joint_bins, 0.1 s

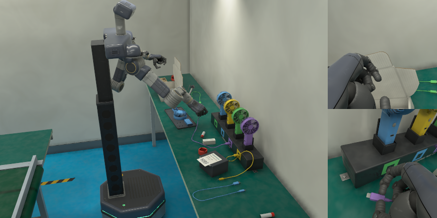R joints 31 52 -107 85 7 -77 137, 533 -106 75, 32 26 -91, 62 -78 0, 2, tips 19 34 106, 23 56 108, 6 44 63, -10 41 57, -22 41 51. L joints -26 -20 80 137 54 -75 -4, 352 349 305, 44 -16 -88, -86 -34 -37, 17, tips 17 -25 106, 17 -70 108, 6 -44 74, -10 -40 66, -22 -39 59. Torso joints 693. Base. Camera -78 -1961 1051, 16 89 -43, 98 -20 -4

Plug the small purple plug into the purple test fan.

128 128 128 128 128 128 128 0 128 126 129 127 130 130 128 128 128 128 128 128 128 128 128 128 128 128 128 128 128 128 46 128 128 128 128 128 128 128 128 128 128 128 128 128 128 128 128 128 128 128
